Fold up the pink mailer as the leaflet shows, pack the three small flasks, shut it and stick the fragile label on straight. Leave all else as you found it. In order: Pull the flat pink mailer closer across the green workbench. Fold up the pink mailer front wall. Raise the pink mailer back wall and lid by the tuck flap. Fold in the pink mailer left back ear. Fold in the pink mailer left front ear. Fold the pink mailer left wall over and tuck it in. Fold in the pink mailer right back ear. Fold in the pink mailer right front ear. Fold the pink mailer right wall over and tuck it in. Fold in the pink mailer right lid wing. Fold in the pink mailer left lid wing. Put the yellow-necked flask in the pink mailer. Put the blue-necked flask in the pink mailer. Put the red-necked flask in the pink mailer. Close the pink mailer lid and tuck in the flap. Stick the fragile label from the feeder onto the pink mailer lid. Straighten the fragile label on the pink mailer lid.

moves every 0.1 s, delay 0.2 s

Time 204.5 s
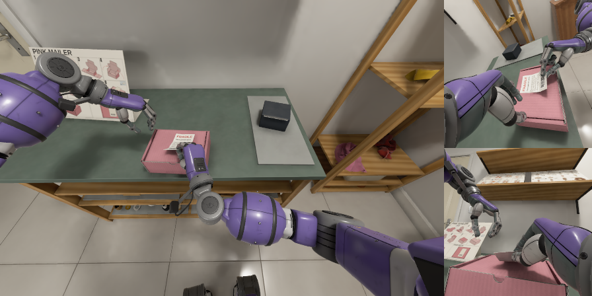C552 R464599326442547567515426565000t516543624i517553625m506545563r490543556e562595262 L439589342505600494408502460024t515472624i521434625m504434625r488433622e399552268 E491552

L550522509500510500500
L539523505501507500500
L525522501
L512519499
L505513500
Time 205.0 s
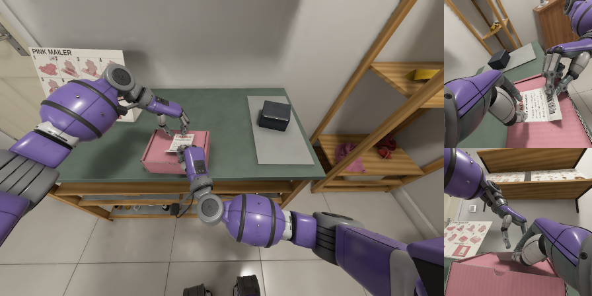C552 R464601326442547567515426565000t516543624i517553625m506545563r490543556e561595261 L461600345504600493403502475024t515472624i521434625m504434625r488433622e413558276 E491552

L501507500
L499506500
Lm500498501
hold
Rt502507498i501493498 Lm500498502
